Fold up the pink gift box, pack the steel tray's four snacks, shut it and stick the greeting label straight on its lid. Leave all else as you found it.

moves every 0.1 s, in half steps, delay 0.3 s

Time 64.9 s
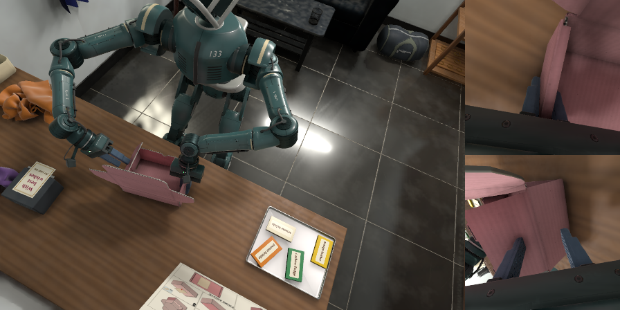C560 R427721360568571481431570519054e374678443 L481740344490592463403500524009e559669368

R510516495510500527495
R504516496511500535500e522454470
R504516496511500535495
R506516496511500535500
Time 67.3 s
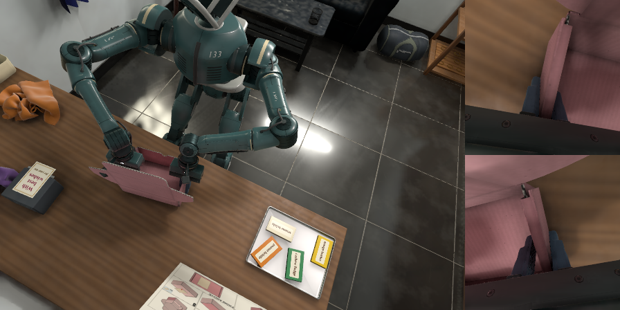C560 R430737358501600494404503527021e393663423 L481740345490593464403500525009e558669368

hold
R498512502502500502495 L508546505
hold
R500510502502500502496
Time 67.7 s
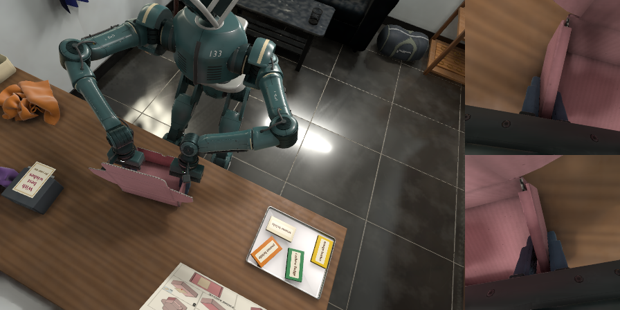C560 R430738358498599489404501526015e392662424 L481740344490592462403499524010e558669368

hold
R502510500502500500497
hold
hold
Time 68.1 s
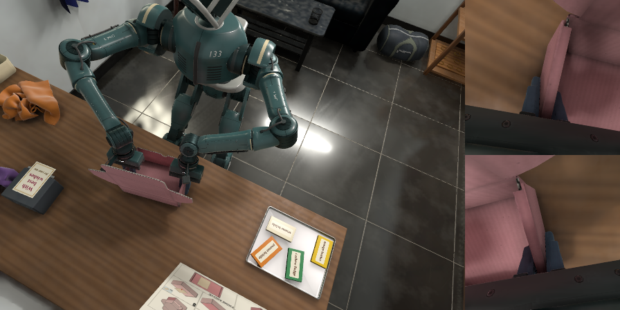C560 R429738358497599489404500527010e392663424 L481740344490592462403499524009e558669368

R500516498488500503500
R498524494477500508500
R495530492473500508500
R495536492474500506500
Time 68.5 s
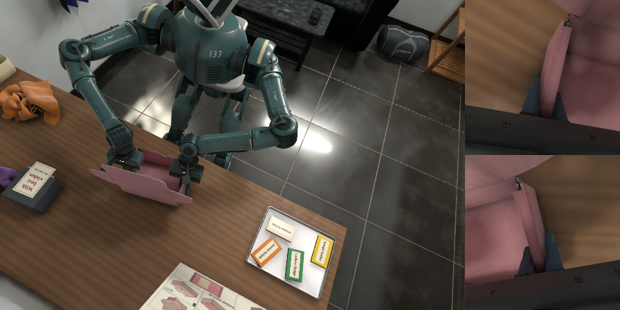C560 R429738358497599489404500527009e392663424 L481740344490592462403499524009e558669368

R496540494478500506500
R498542498482500505500
R498544500486500503500
R500544502490500503500
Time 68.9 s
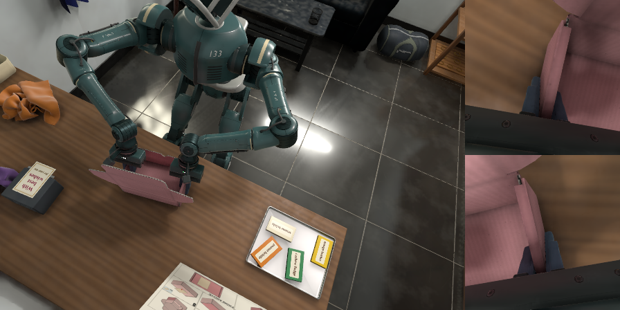C560 R428739356492595470403500526009e389661427 L481740344490592462403499523009e558669368

R500546504
hold
hold
R500526504 L504524504
